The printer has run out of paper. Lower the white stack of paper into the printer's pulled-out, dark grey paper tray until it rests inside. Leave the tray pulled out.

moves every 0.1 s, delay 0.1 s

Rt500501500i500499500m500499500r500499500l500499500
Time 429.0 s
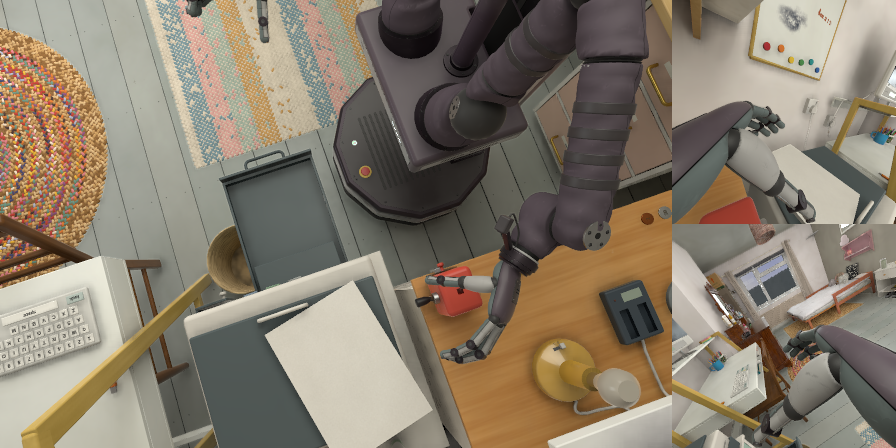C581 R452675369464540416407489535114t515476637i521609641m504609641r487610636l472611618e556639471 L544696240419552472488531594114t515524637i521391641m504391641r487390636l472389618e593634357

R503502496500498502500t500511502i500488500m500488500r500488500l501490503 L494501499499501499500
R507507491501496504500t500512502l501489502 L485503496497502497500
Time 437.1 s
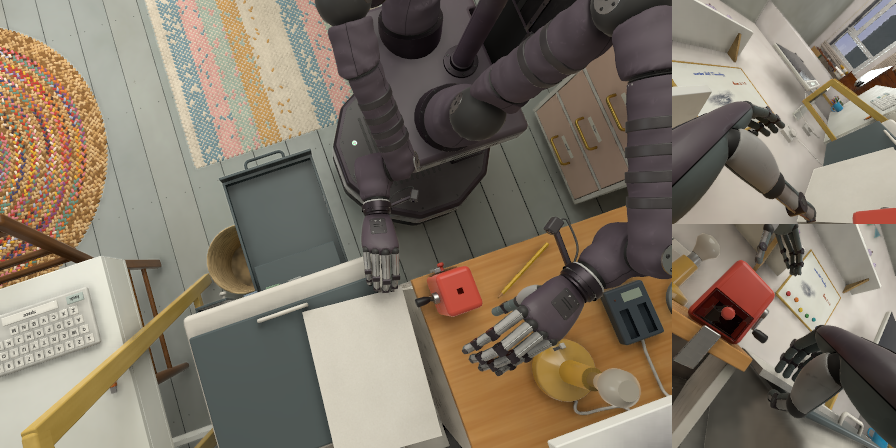C581 R527744257505554416504416446026t515521640i521563641m504562640r488563636l473566621e503669377 L561685235443571458557571542114t515525637i521391641m504391640r487390636l472389618e602636350

hold
L499499501
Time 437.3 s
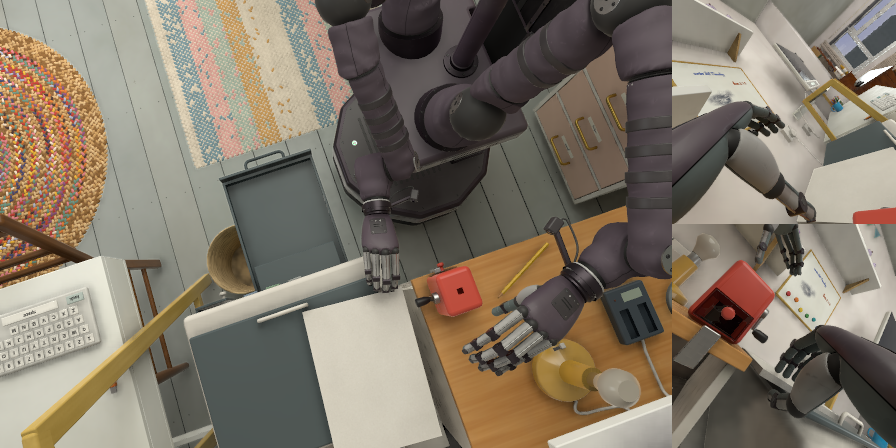C581 R527744257505554416504416446026t515521640i521563641m504562640r488563636l473566621e503669377 L561686235443571458557571542114t515525637i521391641m504391640r487390636l472389618e602636350

hold
hold
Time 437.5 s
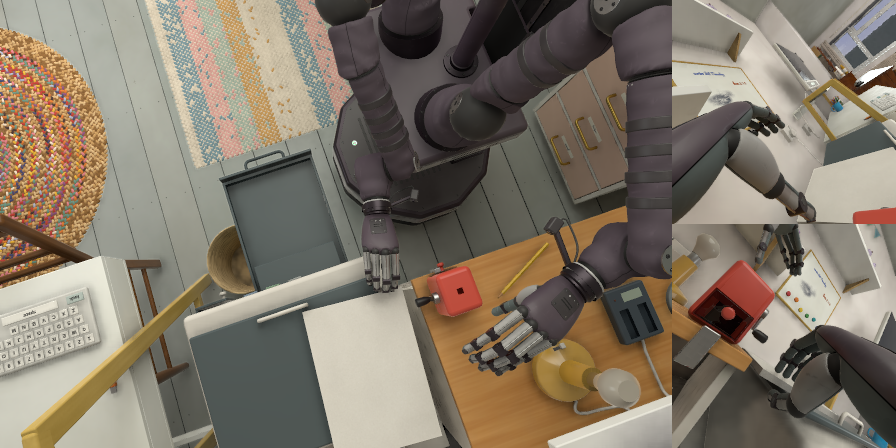C581 R527744257505554416504416446026t515521640i521563641m504562640r488563636l473566621e503669377 L561685235443571458557571542114t515525637i521391641m504391640r487390636l472389618e602636350

hold
hold
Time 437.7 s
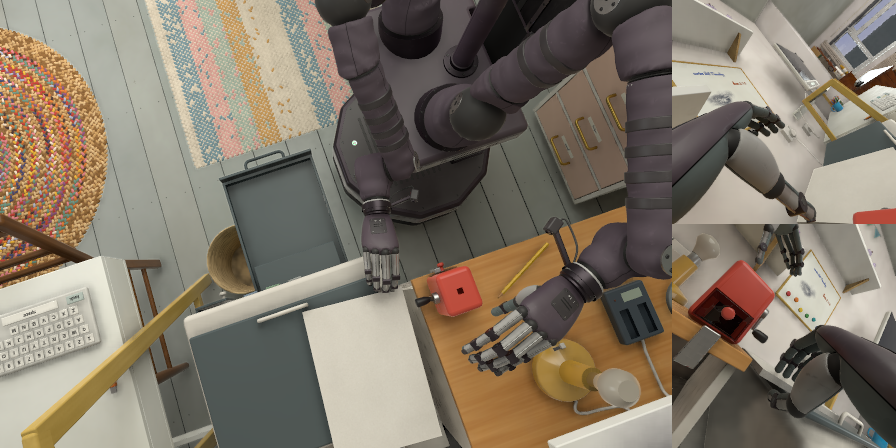C581 R527744257505554416504416446026t515521640i521563641m504562640r488563636l473566621e503669377 L560685235443571458557571542114t515525637i521391641m504391640r487390636l472389618e602636350

hold
hold
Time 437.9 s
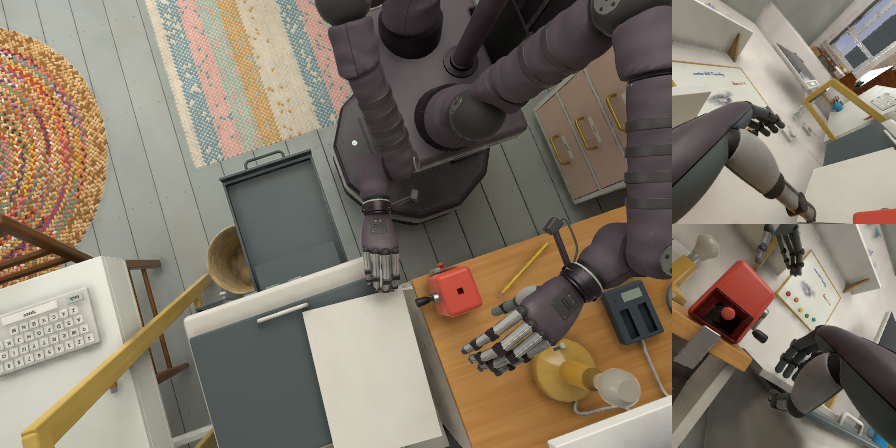C581 R527744257505554416504416446026t515521640i521563641m504562640r488563636l473566621e503669377 L560686235443571458557571542114t515525637i521391641m504391640r487390636l472389618e602636350

hold
hold
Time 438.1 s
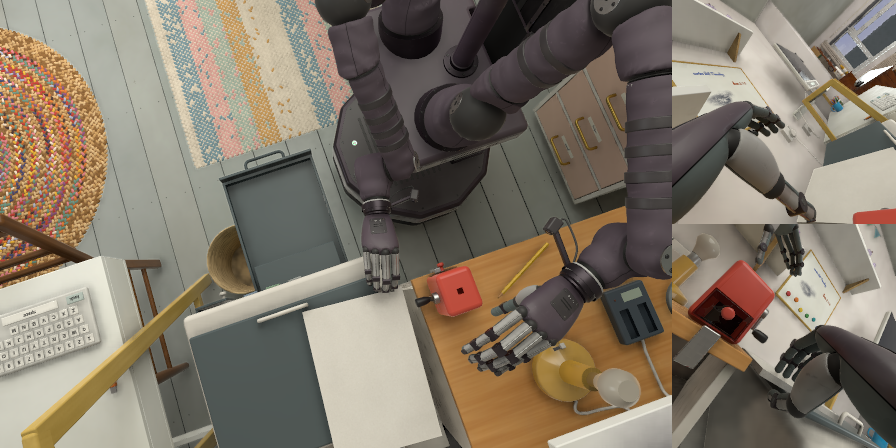C581 R527744257505554416504416446026t515521640i521563641m504562640r488563636l473566621e503669377 L560686235443571458557571542114t515525637i521391641m504391640r487390636l472389618e602636350

hold
hold
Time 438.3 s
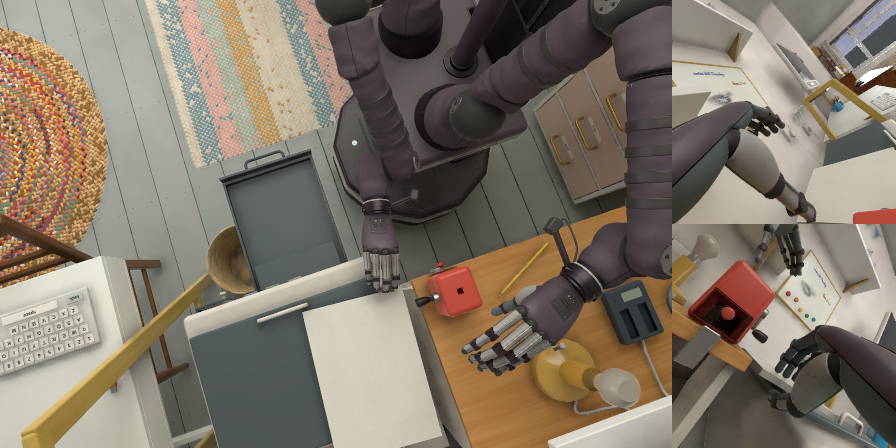C581 R527744257505554416504416446026t515521640i521563641m504562640r488563636l473566621e503669377 L560686235443571458557571542114t515525637i521391641m504391640r487390636l472389618e602636350

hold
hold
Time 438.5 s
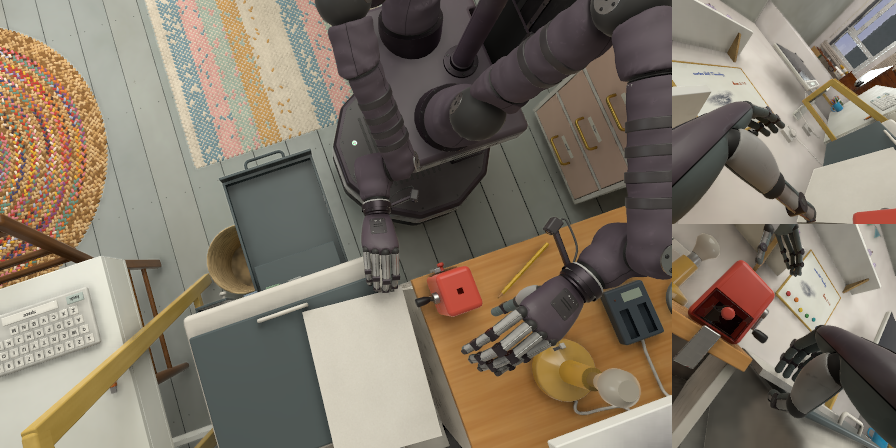C581 R527744257505554416504416446026t515521640i521563641m504562640r488563636l473566621e503669377 L560686235443571458557571542114t515525637i521391641m504391640r487390636l472389618e602636350

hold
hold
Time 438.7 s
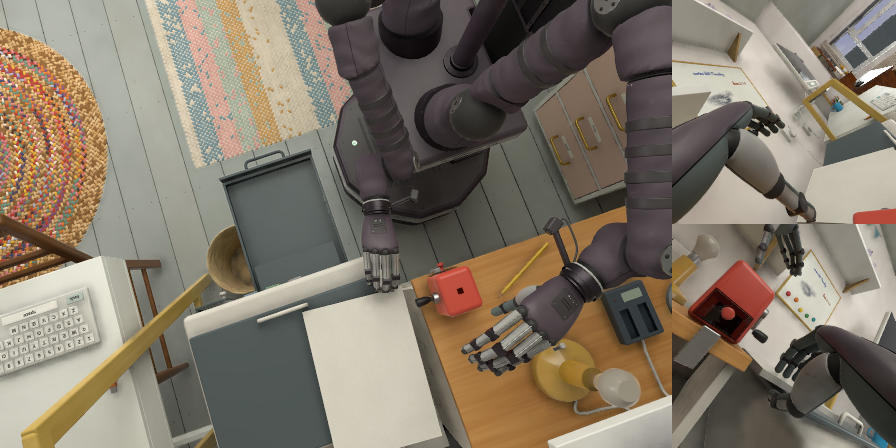C581 R527744257505554416504416446026t515521640i521563641m504562640r488563636l473566621e503669377 L560686235443571458557571542114t515525637i521391641m504391640r487390636l472389618e602636350

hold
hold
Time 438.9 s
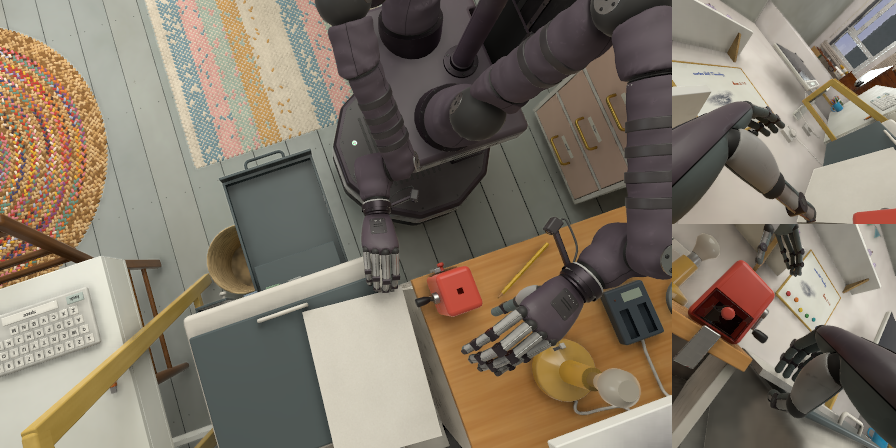C581 R527744257505554416504416446026t515521640i521563641m504562640r488563636l473566621e503669377 L560686235443571458557571542114t515525637i521391641m504391640r487390636l472389618e602636350

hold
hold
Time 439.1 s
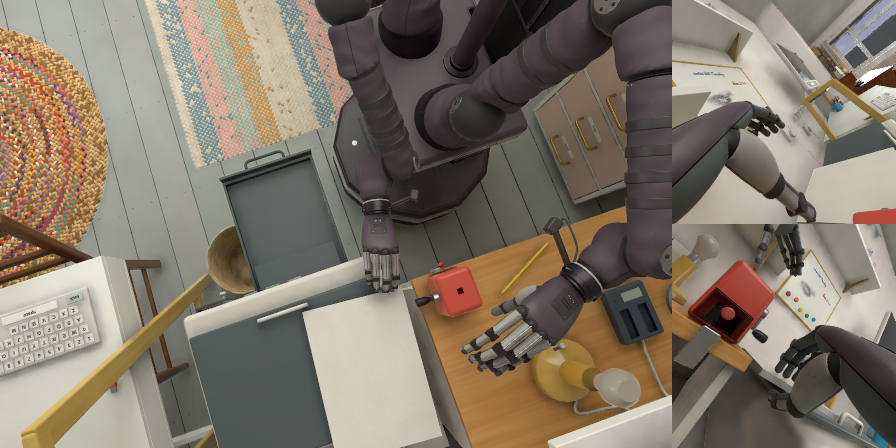C581 R527744257505554416504416446026t515521640i521563641m504562640r488563636l473566621e503669377 L560686235443571458557571542114t515525637i521391641m504391640r487390636l472389618e602636350

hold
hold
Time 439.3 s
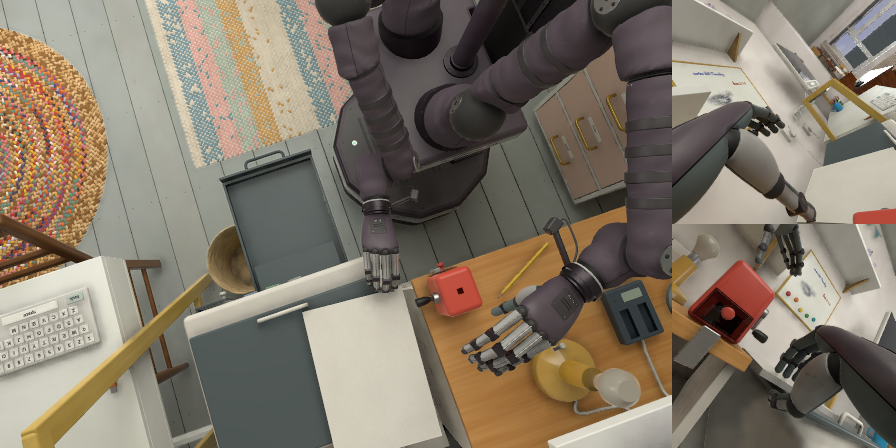C581 R527744257505554416504416446026t515521640i521563641m504562640r488563636l473566621e503669377 L560686235443571458557571542114t515525637i521391641m504391640r487390636l472389618e602636350

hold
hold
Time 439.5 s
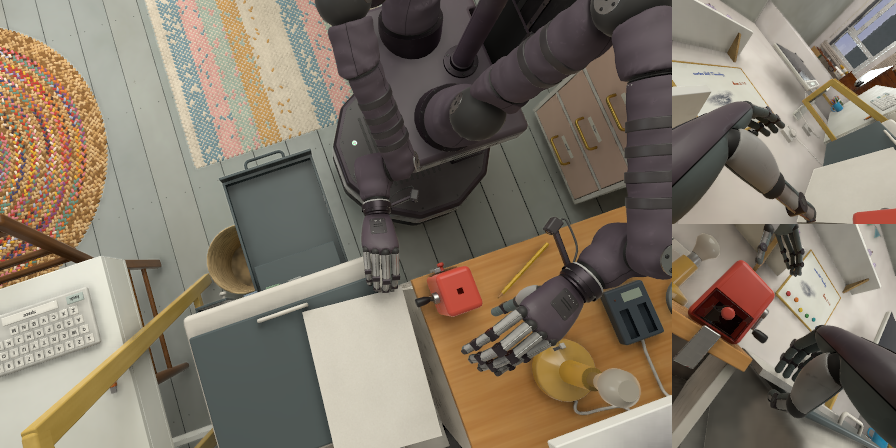C581 R527744257505554416504416446026t515521640i521563641m504562640r488563636l473566621e503669377 L560686235443571458557571542114t515525637i521391641m504391640r487390636l472389618e602636350

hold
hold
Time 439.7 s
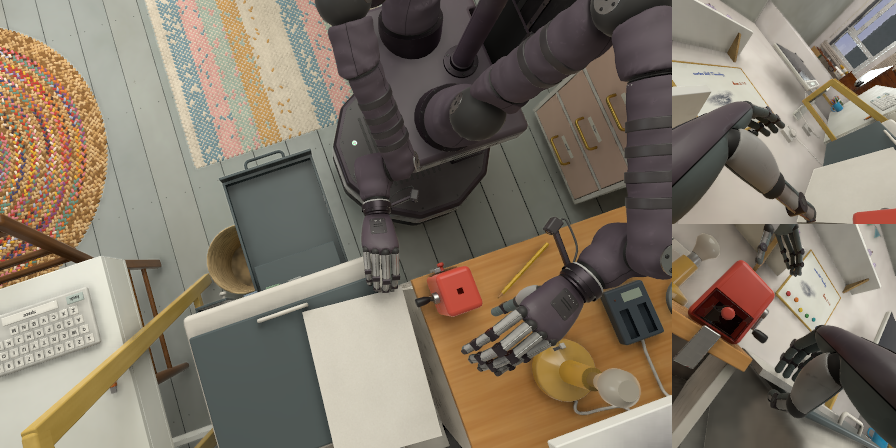C581 R527744257505554416504416446026t515521640i521563641m504562640r488563636l473566621e503669377 L560686235443571458557571542114t515525637i521391641m504391640r487390636l472389618e602636350

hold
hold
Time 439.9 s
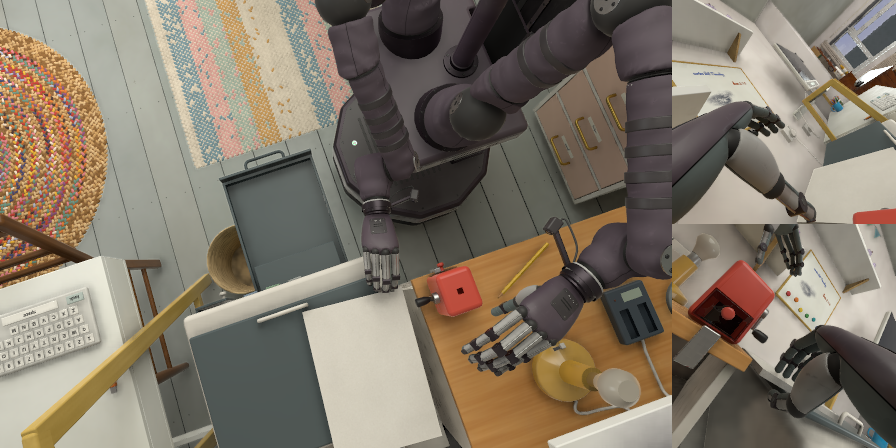C581 R527744257505554416504416446026t515521640i521563641m504562640r488563636l473566621e503669377 L560686235443571458557571542114t515525637i521391641m504391640r487390636l472389618e602636350

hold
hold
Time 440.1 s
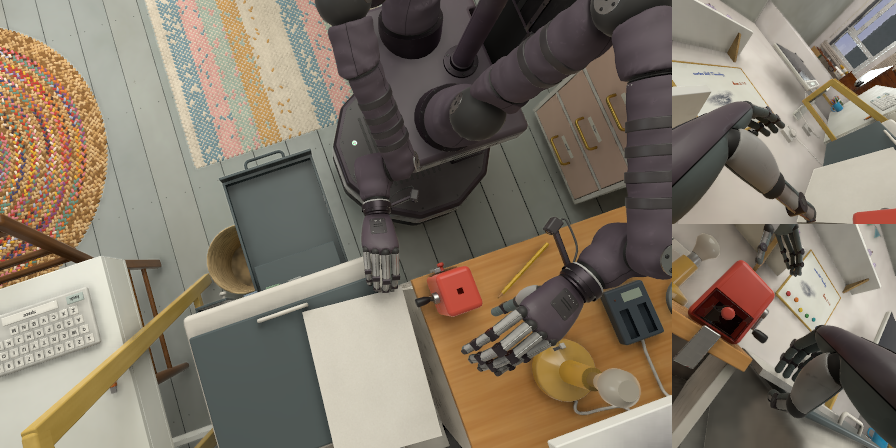C581 R527744257505554416504416446026t515521640i521563641m504562640r488563636l473566621e503669377 L560686235443571458557571542114t515525637i521391641m504391640r487390636l472389618e602636350

R500499498
R500500494
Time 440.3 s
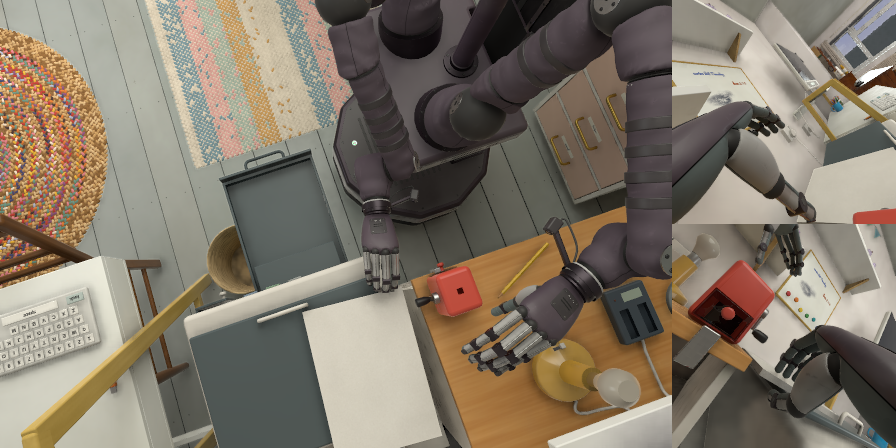C581 R527744257505554416504416446026t515521640i521563641m504562640r488563636l473566621e503669377 L560686235443571458557571542114t515525637i521391641m504391640r487390636l472389618e602636350

R500500490
R500500486
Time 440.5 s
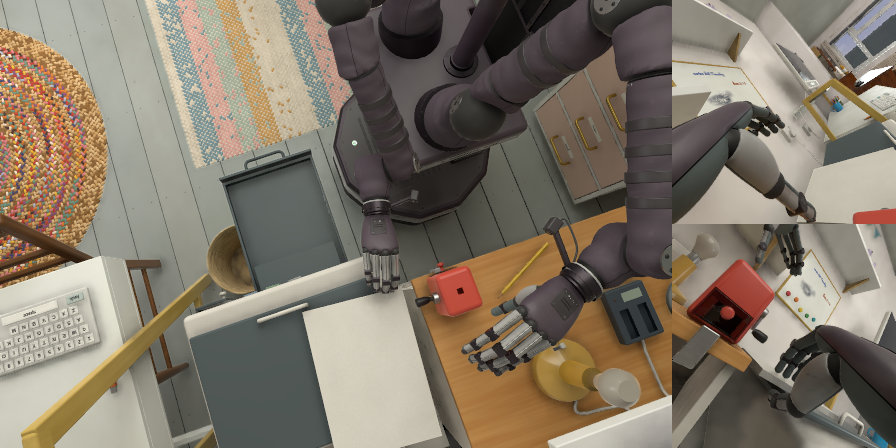C581 R527744255505554416504416446026t515521640i521563641m504562640r488563636l473566621e503670376 L560685235443571458557571542114t515525637i521391641m504391640r487390636l472389618e602636350

R500500483
R501500481
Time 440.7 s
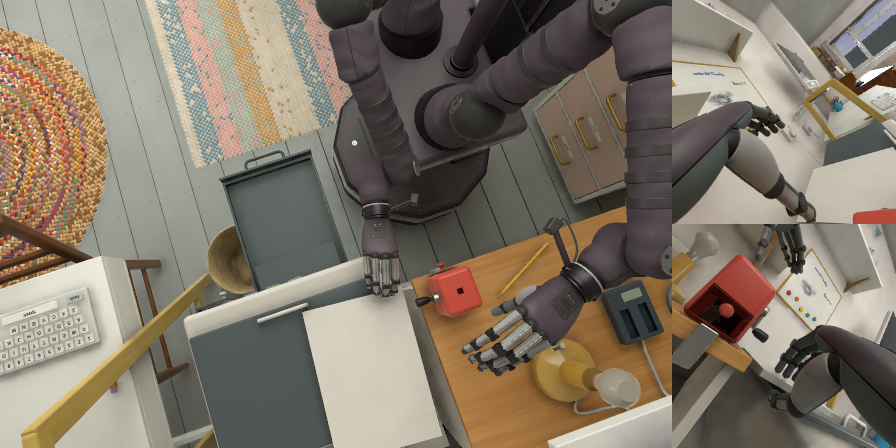C581 R527744254505554416504416446026t515521640i521563641m504562640r488563636l473566621e503670375 L560686235443571458557571542114t515525637i521391641m504391640r487390636l472389618e602636350

R501499481
R501499482
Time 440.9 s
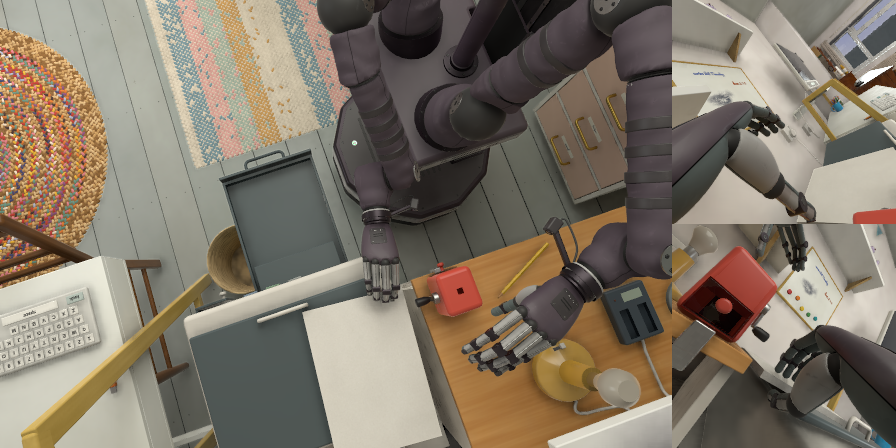C581 R527744250505554416504416446026t515521640i521563641m504562640r488563636l473566621e504673373 L560686234443571458557571542114t515525637i521391641m504391640r487390636l472389618e602636350

R501499485
R501499489
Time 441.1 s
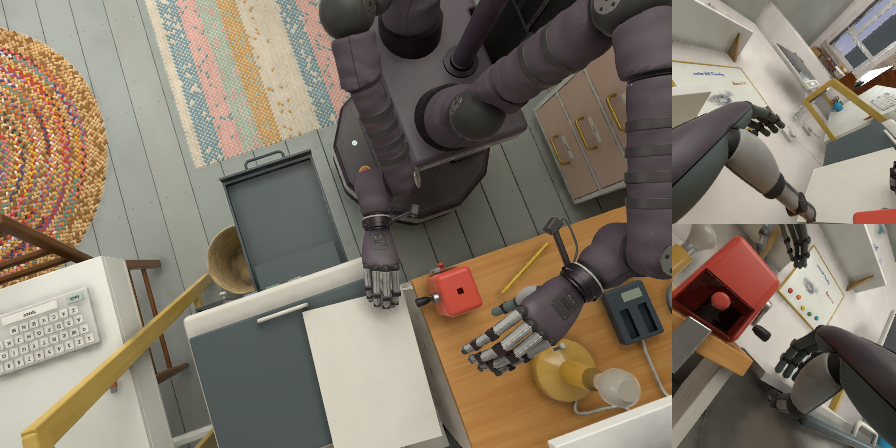C581 R527744247505554416504416446026t515521640i521563641m504562640r488563636l473566621e505674371 L560686234443571458557571542114t515525637i521391641m504391640r487390636l472389618e602636350

R501499493
hold
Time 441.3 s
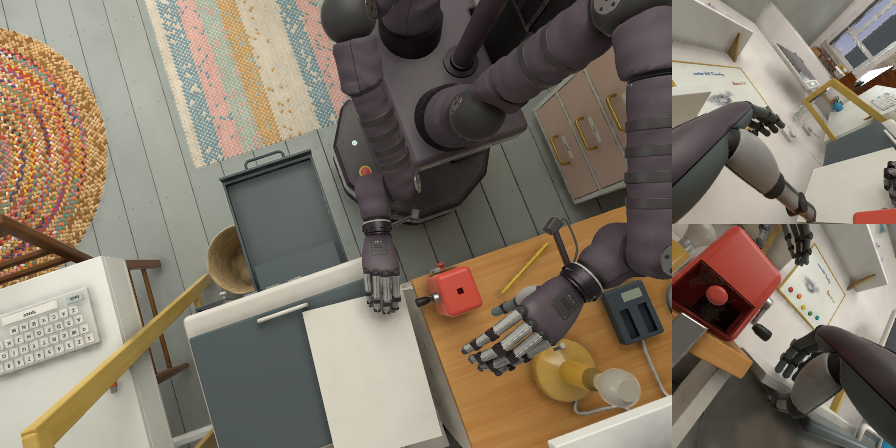C581 R527744245505554416504416446026t515521640i521563641m504562640r488563636l473566621e505675371 L560686235443571458557571542114t515525637i521391641m504391640r487390636l472389618e602636350

hold
hold
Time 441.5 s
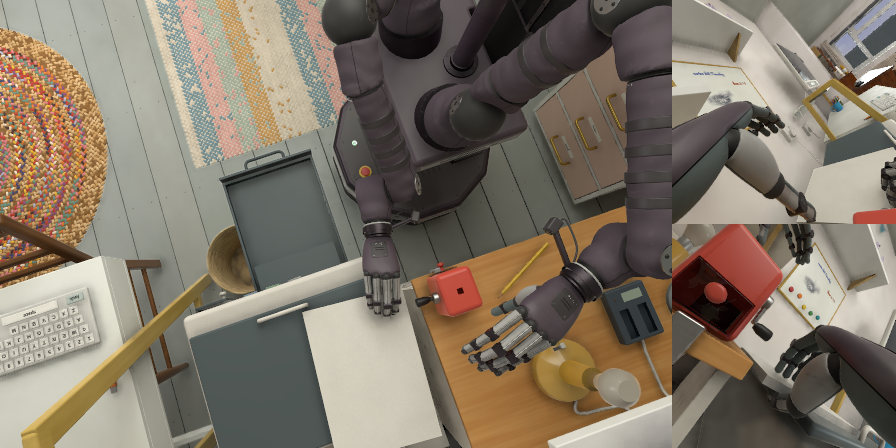C581 R527744244505554416503416446026t515521640i521563641m504562640r488563636l473566621e505675370 L560686235443571458557571542114t515525637i521391641m504391640r487390636l472389618e602636350

hold
R500498501t500506500i500495500m500495500r500495500l500495500
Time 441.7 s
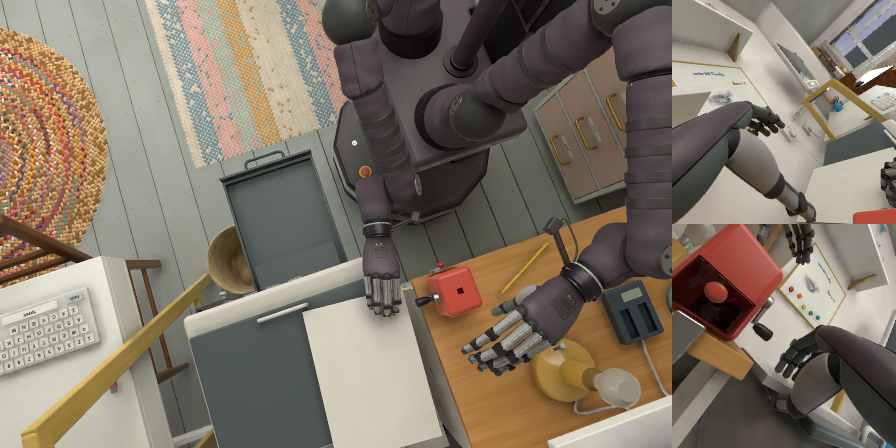C581 R527744244505554416504416446026t515521640i521563641m504562640r488563636l473566621e505675370 L560685235443571458557571542114t515525637i521391641m504391640r487390636l472389618e602636350

R500497501
R500496501t500502500i500495500m500495500r500495500l500495500
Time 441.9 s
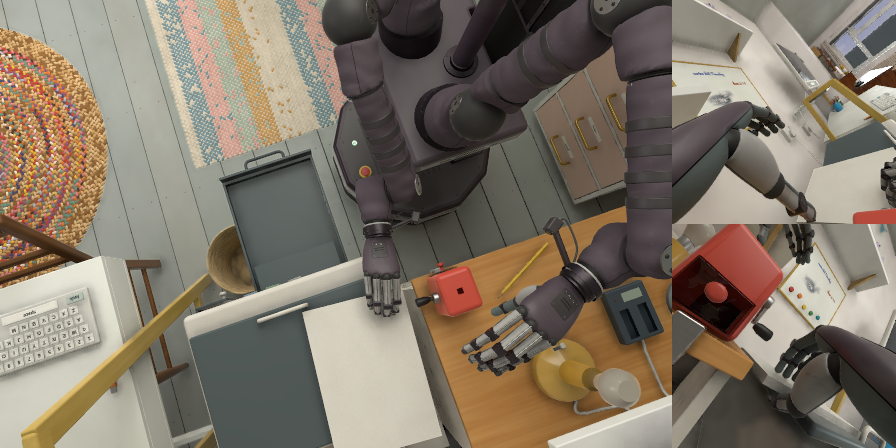C581 R527744244505554416504416446021t515524640i521560641m504560641r487560636l473563621e505675370 L560686235443571458557571542114t515525637i521391641m504391640r487390636l472389618e602636350

R500495501t500498500i500495500m500495500r500495500l500495500
R500494500i499500500m500495500r500495500l500495500
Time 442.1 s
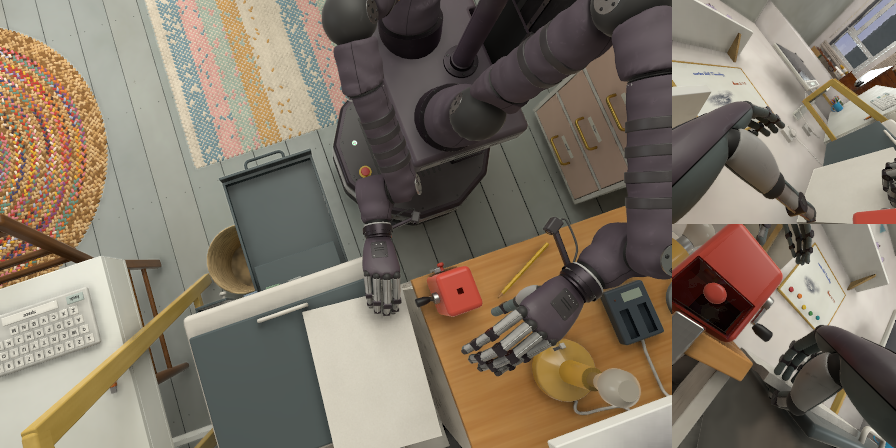C581 R527744244505554416504416446018t515524640i521558641m504557641r487558636l473560621e505675371 L560685235443571458557571542114t515525637i521391641m504391640r487390636l472389618e602636350

R500494500i500501500m500495500r500495500l500495500
R500493500t500503499i500498499m500500499r500495500l500495500
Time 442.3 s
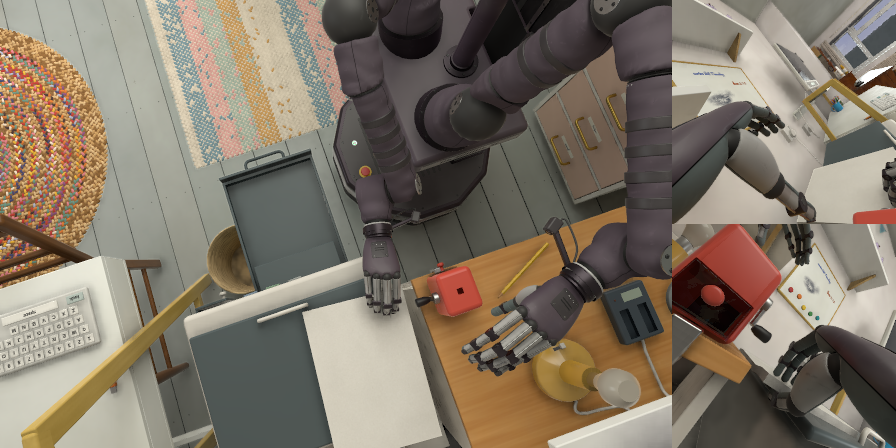C581 R527743244505554416504416446018t515522640i521557641m504554641r487554636l473556621e506674371 L560686234443571458557571542114t515525637i521391641m504391640r487390636l472389618e602636350

R500494501t501516496i500491497m500498498
R500493500t502528491i499485494m500494496
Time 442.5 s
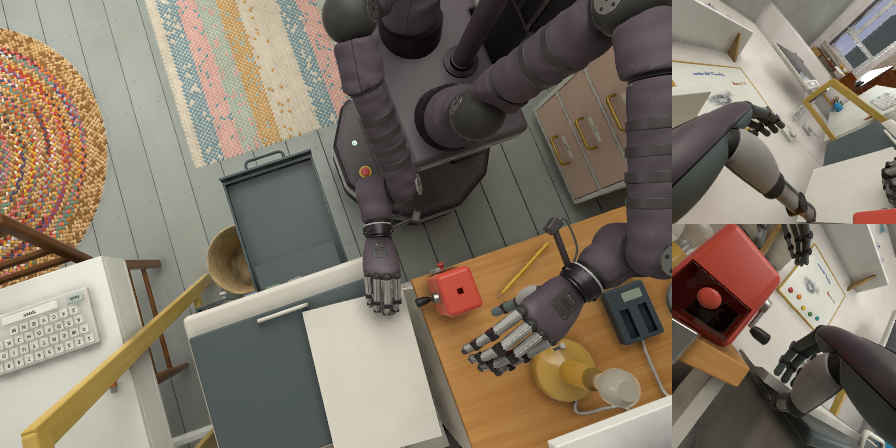C581 R527742244505554416504416446016t515523640i521556640m504554640r487551636l473553621e506674371 L560686235443571458557571542114t515525637i521391641m504391640r487390636l472389618e602636350

R500494500t503533488i498482492m500491496
R500494500r501495498
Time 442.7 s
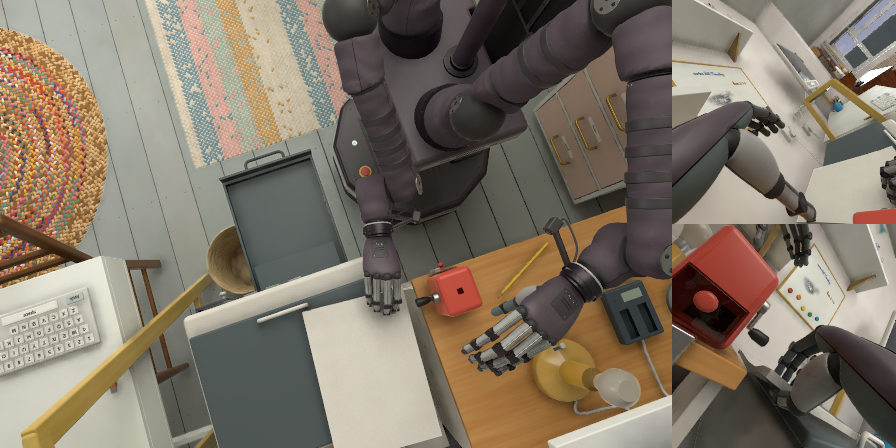C581 R527741244505554416504416446009t516529638i521554640m504554640r487550636l473552621e506673371 L560686235443571458557571542114t515525637i521391641m504391640r487390636l472389618e602636350

R499493501i498481492m501489495r501494497l500499500
R499493500
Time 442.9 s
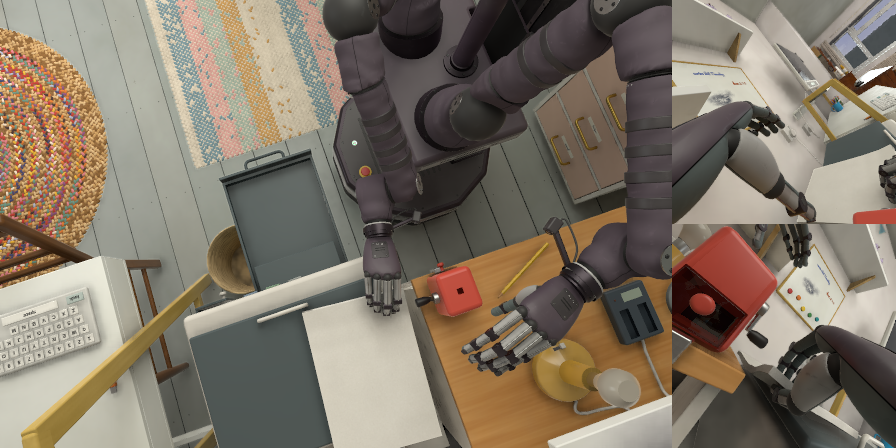C581 R527740244505554416504416446008t516530638i521554640m503553640r488549636l473552621e506673372 L560686235443571458557571542114t515525637i521391641m504391640r487390636l472389618e602636350

R499490500501500499500m501489495l500499500
R499484498502500498500t502529489
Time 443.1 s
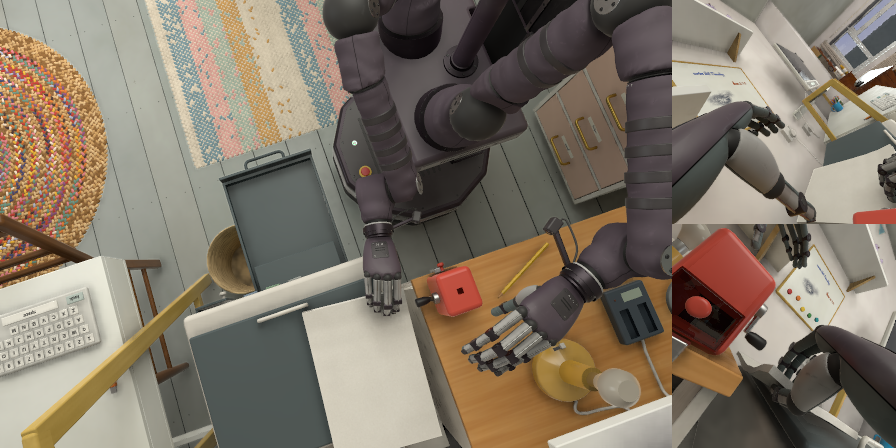C581 R527740244505554416504416446008t516530638i521553640m504553640r488548635l473552621e506673372 L560686234443571458557571542114t515525637i521391641m504391640r487390636l472389618e602636350

R498475495503500498500
R497461490505500496500i498481491r500498499
